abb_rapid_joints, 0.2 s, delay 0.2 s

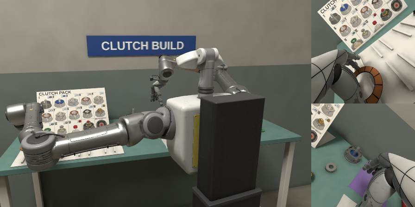R joints 101 42 -65 103 -108 94 -100, 562 16 213, 0 0 -100, 100 0 0, 104, tips 9 -10 133, 25 112 135, 7 113 135, -11 113 131. L joints -17 84 26 96 93 -63 -12, 485 699 69, 2 0 -100, -99 15 -2, 104, tips 9 8 132, 27 -136 123, 8 -108 138, -15 -139 120. Torso joints 646. Base. Camera -757 542 564, 90 -36 -25, -37 -93 0
T_ROB_R: MoveAbsJ [100.6,41.6,-64.5,102.5,-107.8,94.3,-99.6], vmax, fine, tool0;
T_ROB_R: g_MoveTo 103.7;
T_ROB_R: Set_thumb [8.8,-10.0,133.1];
T_ROB_R: Set_index [24.9,112.2,134.9];
T_ROB_R: Set_middle [6.5,112.7,135.3];
T_ROB_R: Set_ring [-11.4,113.1,131.4];
T_ROB_L: MoveAbsJ [-16.7,83.6,26.3,95.7,92.5,-63.2,-11.5], vmax, fine, tool0;
T_ROB_L: g_MoveTo 103.7;
T_ROB_L: Set_thumb [9.2,8.2,131.7];
T_ROB_L: Set_index [27.0,-136.0,122.9];
T_ROB_L: Set_middle [8.1,-108.0,137.6];
T_ROB_L: Set_ring [-15.0,-139.4,119.8];
Set_torso [645.9];
Set_base [0.0,0.0,0.0];

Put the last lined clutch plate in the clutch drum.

T_ROB_L: MoveAbsJ [-9.9,88.7,19.9,100.3,96.0,-62.8,-8.6], vmax, fine, tool0;
T_ROB_L: g_MoveTo 98.5;
T_ROB_L: Set_thumb [11.3,-2.7,133.9];
T_ROB_L: Set_middle [7.7,-93.9,138.0];
T_ROB_L: Set_ring [-14.8,-139.7,120.1];
